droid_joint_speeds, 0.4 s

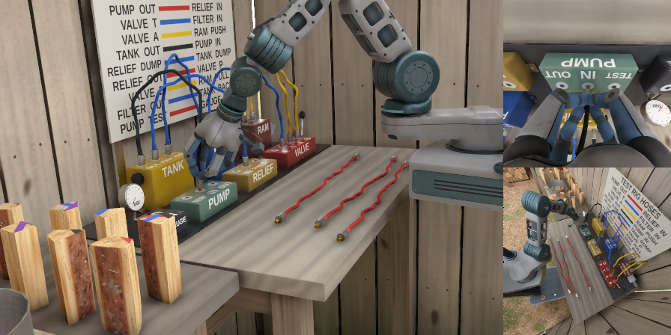R joints -27 -25 26 114 22 15 -14, 582 361 99, 52 8 -85, 46 82 35, 5, tips 0 -8 155, 9 0 155, 0 16 156, -17 0 157. Torso joints 583. Base. Camera -335 1281 445, 62 -74 -26, -78 -63 -7

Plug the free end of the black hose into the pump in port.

[0.00, 0.00, 0.06, 0.01, -0.01, -0.07, 0.03, 1.00, 0.000, 0.029, -0.028, -0.036, 0.000, -0.048, 0.000, -0.039, -0.048, 0.036, 0.000, -0.045, 0.000, 0.000, 0.000, 0.000]
